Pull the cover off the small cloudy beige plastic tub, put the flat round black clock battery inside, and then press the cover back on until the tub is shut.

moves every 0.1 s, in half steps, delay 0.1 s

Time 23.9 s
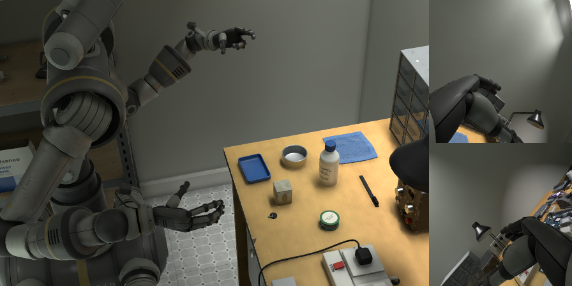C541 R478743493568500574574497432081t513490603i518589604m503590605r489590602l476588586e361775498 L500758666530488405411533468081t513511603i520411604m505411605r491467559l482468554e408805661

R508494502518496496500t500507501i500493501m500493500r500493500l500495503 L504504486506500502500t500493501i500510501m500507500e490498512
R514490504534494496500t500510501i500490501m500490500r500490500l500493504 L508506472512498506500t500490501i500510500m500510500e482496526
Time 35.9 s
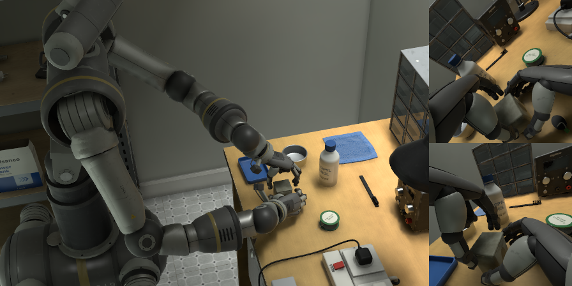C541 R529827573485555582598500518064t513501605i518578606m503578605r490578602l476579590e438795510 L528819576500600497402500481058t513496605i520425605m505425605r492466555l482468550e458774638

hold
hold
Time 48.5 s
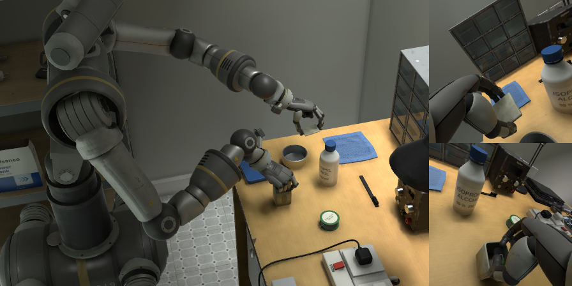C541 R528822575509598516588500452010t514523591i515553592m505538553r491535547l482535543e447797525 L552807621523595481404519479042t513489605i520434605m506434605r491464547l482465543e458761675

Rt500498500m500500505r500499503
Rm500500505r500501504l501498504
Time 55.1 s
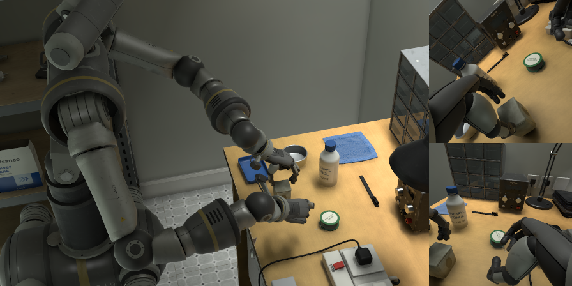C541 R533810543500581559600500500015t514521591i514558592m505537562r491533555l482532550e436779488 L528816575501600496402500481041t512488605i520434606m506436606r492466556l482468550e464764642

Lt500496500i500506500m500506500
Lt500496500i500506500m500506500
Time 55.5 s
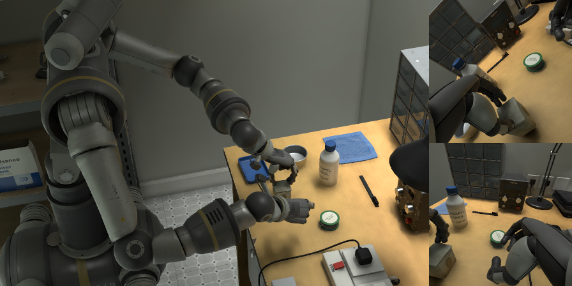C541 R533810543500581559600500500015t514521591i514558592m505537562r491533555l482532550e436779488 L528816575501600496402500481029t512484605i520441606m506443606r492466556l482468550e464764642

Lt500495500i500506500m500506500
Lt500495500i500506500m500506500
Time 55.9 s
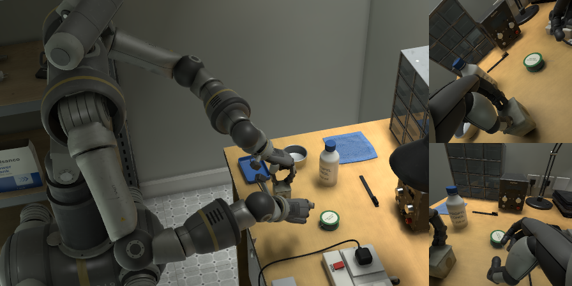C541 R533810543500581559600500500015t514521591i514558592m505537562r491533555l482532550e436779488 L528816575501600496402500481016t513478605i520448606m506451606r492466556l482468550e464764642

Lt500495500i500507500m500506500
Lt500494500i500507499m500504499
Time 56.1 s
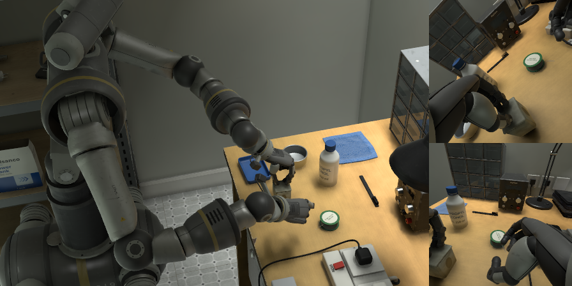C541 R533810543500581559600500500015t514521591i514558592m505537562r491533555l482532550e436779488 L528816575501600496402500481009t513475605i520452606m506455606r492466556l482468550e464764642

Lt500494500i500505499
L500504500t500494500
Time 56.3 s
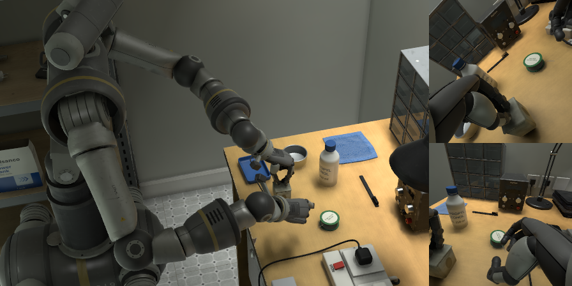C541 R533810543500581559600500500015t514521591i514558592m505537562r491533555l482532550e436779488 L528816575501600496402500481002t513472605i520456606m506458606r492466556l482468550e464764642

L500510500498500500500t500494500
L500518498t500497499
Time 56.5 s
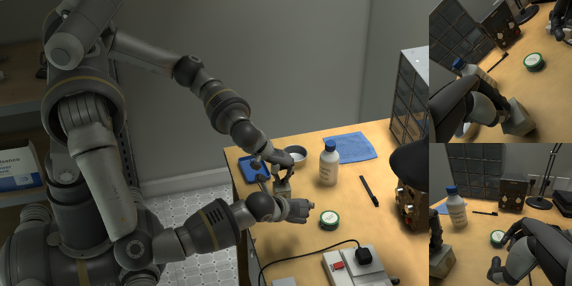C541 R533810543500581559600500500015t514521591i514558592m505537562r491533555l482532550e436779488 L528816575501600496402500481000t513468605i520458605m506459605r492466556l482468550e464764642

L500522500t500493498i499503499m499503499r500500499l500500499
R500502500 L498528500t501488495i498506497m499505497r500500498l500500498
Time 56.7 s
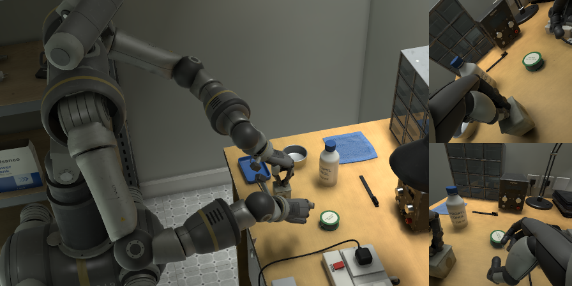C541 R533810543500581559600500500015t514521591i514558592m505537562r491533555l482532550e436779488 L528817575501600495402500481000t512467605i520458605m506458605r492466556l482468550e464765642

L498536500t502482493i497508497m499508496r500500497
L500538502l501500498
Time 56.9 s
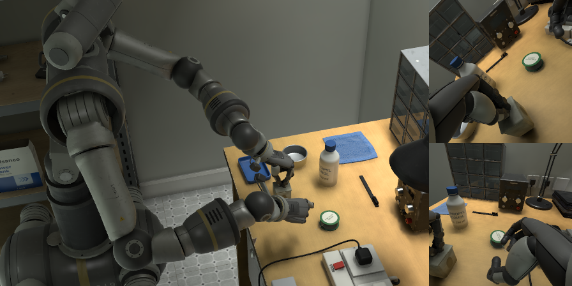C541 R533810543500581559600500500015t514521591i514558592m505537562r491533555l482532550e436779488 L528817574502600494402501482000t512466605i520460605m505459604r492466555l482467549e463765641

L502538504m499506497r500500498l501500498
L502530504502498502500r500500498
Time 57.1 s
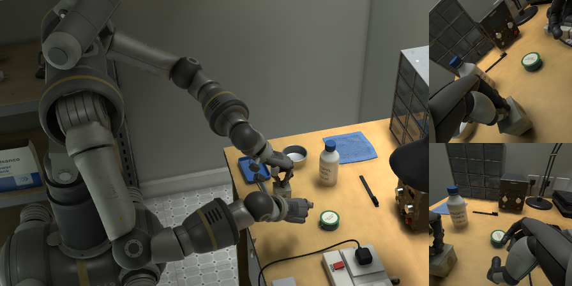C541 R532810543500581559600500500015t514521591i514558592m505537562r491533555l482532550e436779488 L527817574502600494402501482000t511465604i518461605m505460604r492466553l482467548e463766641

L502518504r500500498l500500498
L502506506r500500498l500500498
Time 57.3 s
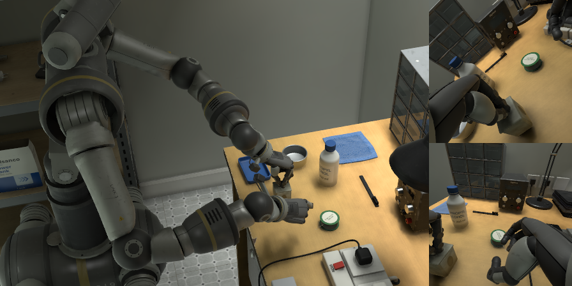C541 R532810543500581559600500500015t514521591i514558592m505537562r491533555l482532550e436779488 L527817574501600494402500482000t510465604i518461604m504460604r492467552l483467547e463766641

L502492504r500500498
L502484502r500500498l500499498e504488506
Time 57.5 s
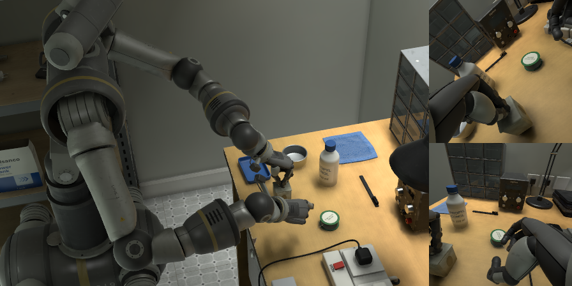C541 R533811543500581559600500500015t514521591i514558592m505537562r491533555l482532550e436780488 L527817574501600494402499481000t511464604i518461605m504460604r492467551l482467546e463766641

L500486500500500498500i499506497r500499498e504486504
hold
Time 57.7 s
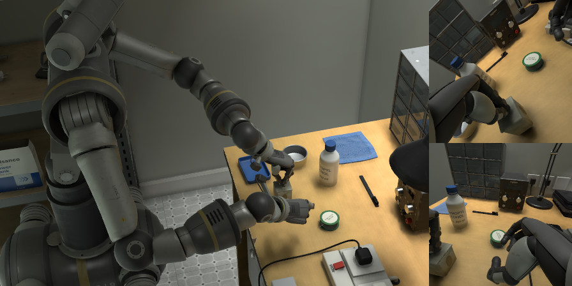C541 R533810543500581559600500500015t514521591i514558592m505537562r491533555l482532550e436780488 L528816575501600495402500481000t511464604i518461605m504460604r492467550l482467545e464765642

Lt503486494r500499499l500499499
Lr500499499
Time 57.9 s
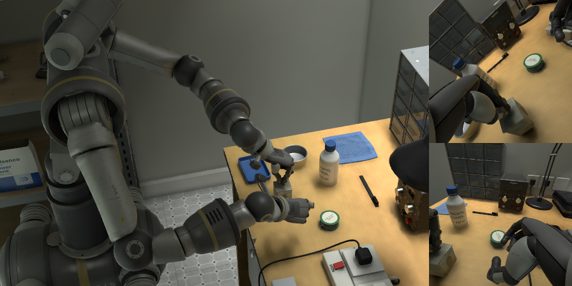C541 R533810543500581559600500500015t514521591i514558592m505537562r491533555l482532550e436779488 L528815575501600495402500481000t511463604i519460605m504460604r492466548l482466544e464764642

hold
Rt500498500i500501500 L500498500i498506498
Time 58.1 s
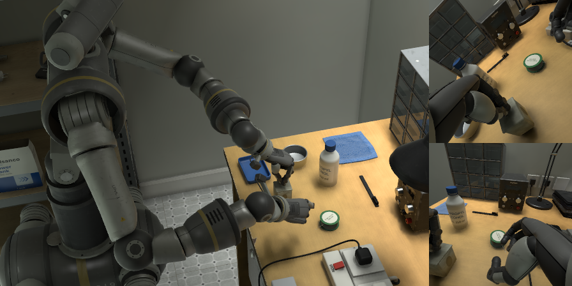C541 R533810543500581559600500500015t514521591i514558592m505537562r491533555l482532550e436779488 L528815575501600495402500481000t512463604i519460605m504460604r492466548l482466543e464764642

Rt499495500i499505499 L498490502t502498499i500496501m501497500r500500501l500500501
Rt499492500i499508499 L494478506498500496500t501519502i503479503m501479503r500501503l500501503
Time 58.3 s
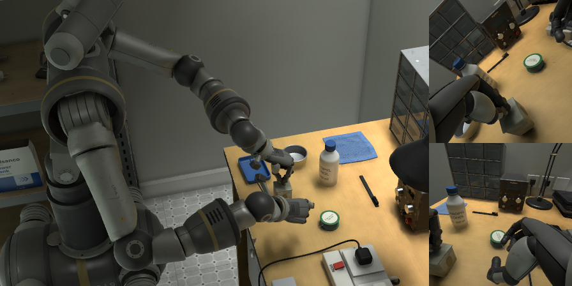C541 R533810543500581559600500500015t514520591i514559592m505537562r491533555l482532550e436779488 L528815575501600495402500481000t512463604i519459605m504460604r492465548l482466543e464764642

Rt498490501i499510500 L484466518496500490500t500533501i503469501m500466501r500501507l500501506
Rt499489504i499510504 L472456532496500482500t500531500i501470499m501472500
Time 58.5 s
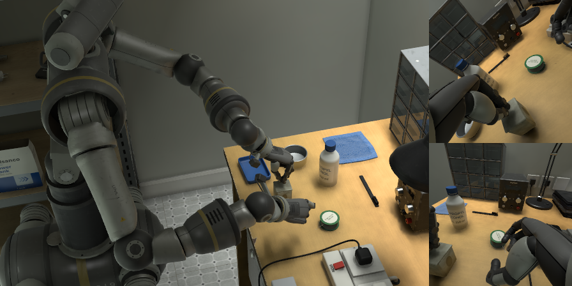C541 R533810543500581559600500500022t514516591i514563591m505537562r491533555l482532550e436779488 L527813575502600494402501481000t512467604i519455606m504453605r492466549l482466544e464764644

Rt499490508i499510508 L464454542496498478500t500519499i499481497m501483498
Rt500493506 L460454546494498476500r500500502l501501502
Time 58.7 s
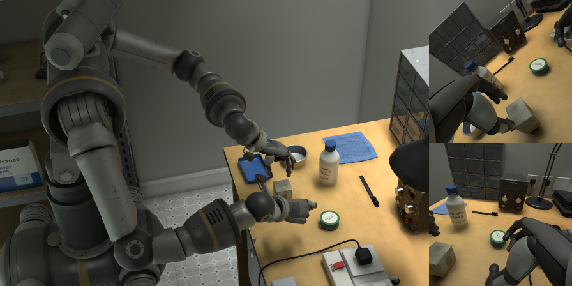C541 R533810543500581559600500500032t513509592i513570593m505537562r491533555l482532550e436779488 L525808578509599493402507481046t512490605i521433607m505430606r492466554l482467548e464764650

Ri500503503 L458456548492500474500e481500576
L460458546494500474500
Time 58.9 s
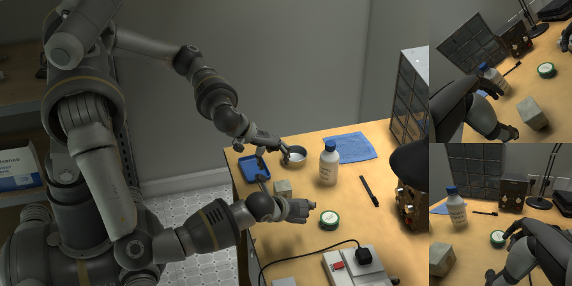C541 R533810543500581559600500500041t512503598i512576599m505537562r491533555l482532550e436779488 L521803583518598491403515480060t512497605i520425606m505424605r492466555l482467550e462765658

L470468536496500480500
L478480522496500488500
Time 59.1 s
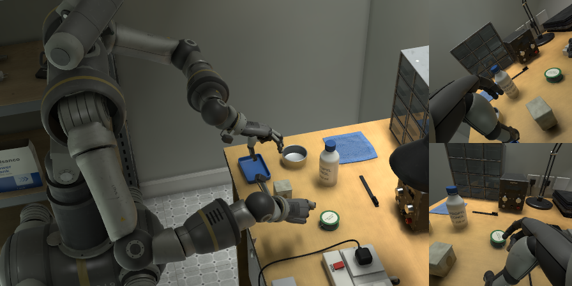C541 R533810543500581559600500500042t513503598i512576599m505537562r491533555l482532550e436779488 L517798588527595488405525480061t512498605i520424606m506423605r492466556l482468550e460764666

L490490512498500494500
hold
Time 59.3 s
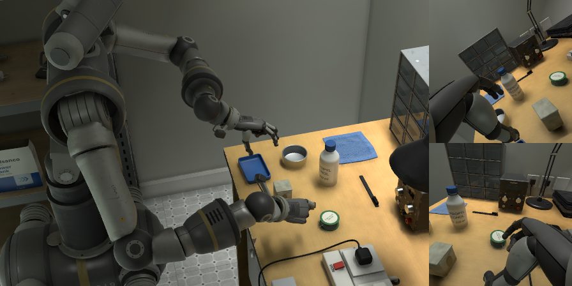C541 R533810543500581559600500500042t513502598i512576599m505537562r491533555l482532550e436779488 L514796591532594487407529479062t512498605i520424606m506423605r492466556l483468550e458764669

hold
hold
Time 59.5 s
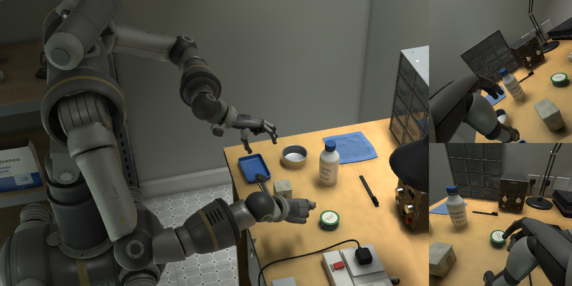C541 R533810543500581559600500500042t513502598i512576599m505537562r491533555l482532550e436779488 L514795591533593487407530479062t512498605i520424606m506423605r492466556l483468550e458765670

hold
hold
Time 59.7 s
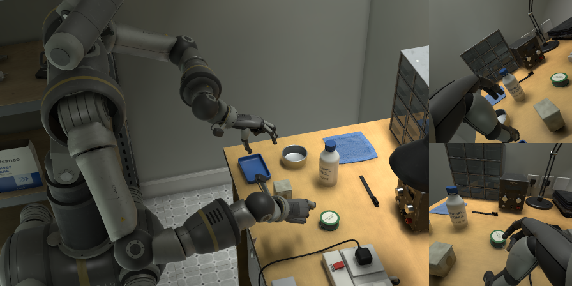C541 R533810543500581559600500500042t513502598i512576599m505537562r491533555l482532550e436779488 L514795591533593487407530479062t512498605i520424606m506423605r492466556l483468550e458765670

hold
hold
